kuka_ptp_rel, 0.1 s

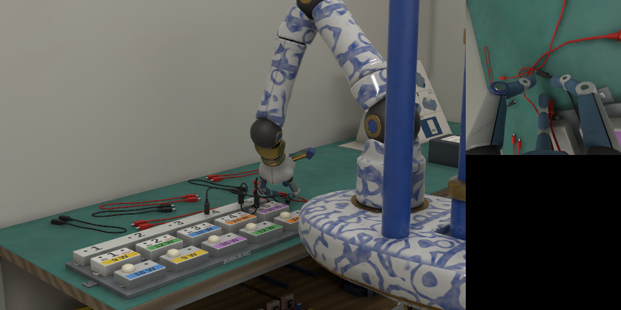R joints 12 38 22 134 -101 52 -17, 455 -99 46, 32 -58 -75, -34 67 -67, 29, tips 0 -22 147, 19 11 146, -20 12 146. Torso joints 492. Base. Camera -800 1243 599, 71 -66 -24, -68 -73 -2

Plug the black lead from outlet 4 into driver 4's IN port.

PTP_REL {A1 0.12, A2 0.15, A3 -0.13, A4 -0.06, A5 -0.29, A6 -0.07, A7 0.08}
GRIP(29.0)
